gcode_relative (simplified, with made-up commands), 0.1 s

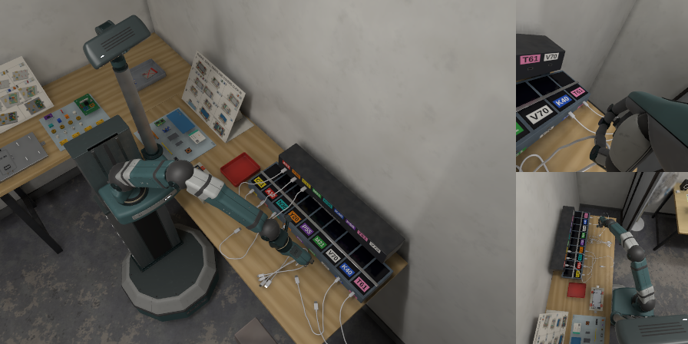R 706 357 198, -4 22 -97, 98 17 0, 0, tips 18 39 107, 21 48 107, 7 45 63. Base. Camera 1123 -144 1703, -46 34 -82, 63 78 -3

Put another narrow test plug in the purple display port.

G91 G1 X9.3 Y5.1 Z12.2 A0.3 B0.0 C-0.5 S0.0
